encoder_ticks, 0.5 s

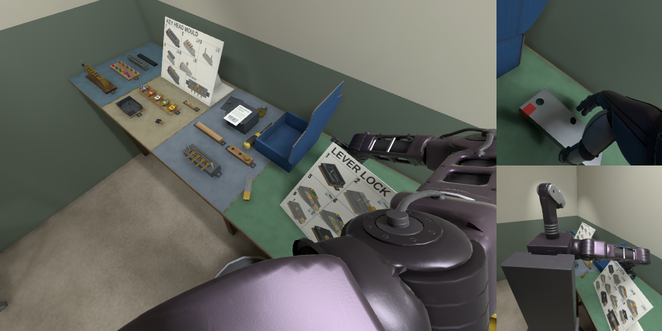R joints 42 79 -86 83 43 -47 108, 351 -539 43, -4 12 -99, 30 -94 -12, 65, tips 12 0 104, 19 78 105, 5 78 105, -8 34 55, -18 33 50. Torso joints 792. Base. Head -21 58. Camera 114 -29 676, 50 -19 -85, -36 -93 0
2524,2947,1064,2994,2539,1512,3274,65,12,0,104,19,78,105,5,78,105,-8,34,55,-18,33,50,792,0,0,2048,1805,2706

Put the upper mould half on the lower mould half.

2497,2902,1060,2940,2523,1536,3304,64,12,1,104,20,78,105,5,77,105,-8,34,55,-18,33,50,792,0,0,2048,1806,2705
